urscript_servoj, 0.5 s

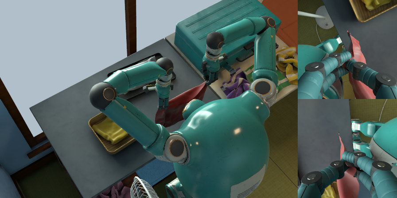R joints 95 65 -48 134 123 -97 -83, 252 -133 1091, -15 7 -99, -99 1 15, 0, tips 0 -2 145, 12 0 145, -12 5 148. L joints 138 63 -98 132 -49 75 58, 253 113 1087, -13 7 -99, 89 -43 -15, 0, tips 0 5 144, 12 -2 148, -12 -4 146. Torso joints 475. Base. Camera -393 620 2466, 43 -29 -85, -53 -85 2
servoj([1.6546, 1.1387, -0.8442, 2.3433, 2.1446, -1.6904, -1.4539]) # right
rq_move(255) # right
set_thumb([0.000, -0.002, 0.145]) # right
set_index([0.012, 0.000, 0.145]) # right
set_middle([-0.012, 0.005, 0.148]) # right
servoj([2.4049, 1.0993, -1.7147, 2.2952, -0.8508, 1.3167, 1.0139]) # left
rq_move(255) # left
set_thumb([0.000, 0.005, 0.144]) # left
set_index([0.012, -0.002, 0.148]) # left
set_middle([-0.012, -0.004, 0.146]) # left
set_torso([0.475])
set_base([0.000, 0.000, 0.0000])

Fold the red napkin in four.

servoj([1.6376, 1.1358, -0.8532, 2.3457, 2.1219, -1.6855, -1.4609]) # right
set_thumb([0.000, 0.023, 0.129]) # right
set_index([0.012, -0.016, 0.136]) # right
set_middle([-0.012, -0.019, 0.135]) # right
servoj([2.3870, 1.0917, -1.7232, 2.3025, -0.8834, 1.2958, 1.0150]) # left
set_thumb([0.000, -0.019, 0.130]) # left
set_index([0.012, 0.021, 0.135]) # left
set_middle([-0.012, 0.017, 0.136]) # left
